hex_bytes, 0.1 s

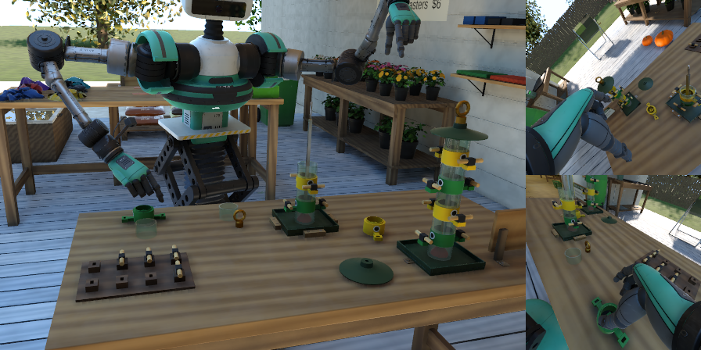R -297 460 1219, 31 90 31, 73 -1 -69, 50, tips 15 2 124, 15 91 126, 7 44 74, -10 40 66, -22 39 59. L 368 66 1342, 0 100 -1, -7 1 100, 72, tips 15 12 123, 15 -106 124, 6 -43 74, -10 -40 66, -21 -39 60. Base. Camera 546, 1 31 95, 100 -3 0

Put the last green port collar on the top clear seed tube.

7D77C57FD8037F9823792800800800800800800800800800800800800800800800800800800800800800416800800800800800800800800800800800800800800800800800800
